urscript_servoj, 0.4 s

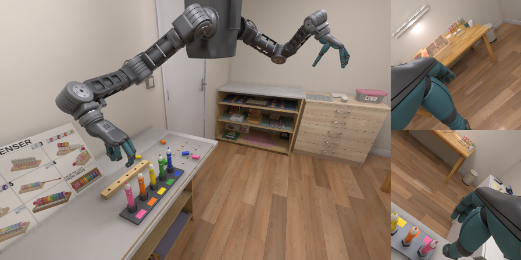R joints -46 31 71 78 90 -81 -81, 86 -724 247, 1 1 -100, 97 23 1, 50, tips 15 10 124, 24 75 125, 6 76 125, -10 40 66. L joints 50 39 -42 118 38 -97 49, 543 168 477, 0 0 -100, -100 0 0, 96, tips 15 12 123, 21 -106 124, 4 -106 125, -13 -107 122. Torso joints 728. Base. Camera 548 -961 570, -53 73 -43, 81 58 -1
servoj([-0.8091, 0.5333, 1.2310, 1.3618, 1.5769, -1.4151, -1.4153]) # right
rq_move(122) # right
set_thumb([0.015, 0.010, 0.124]) # right
set_index([0.024, 0.075, 0.125]) # right
set_middle([0.006, 0.076, 0.125]) # right
set_ring([-0.010, 0.040, 0.066]) # right
servoj([0.8686, 0.6841, -0.7322, 2.0519, 0.6578, -1.7016, 0.8611]) # left
rq_move(0) # left
set_thumb([0.015, 0.012, 0.123]) # left
set_index([0.021, -0.106, 0.124]) # left
set_middle([0.004, -0.106, 0.125]) # left
set_ring([-0.013, -0.107, 0.122]) # left
set_torso([0.728])
set_base([0.000, 0.000, 0.0000])

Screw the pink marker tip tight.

servoj([-0.7654, 0.6374, 1.1445, 1.1817, 1.6076, -1.5267, -1.7207]) # right
rq_move(146) # right
set_thumb([0.016, 0.016, 0.124]) # right
set_index([0.024, 0.071, 0.125]) # right
set_middle([0.006, 0.073, 0.125]) # right
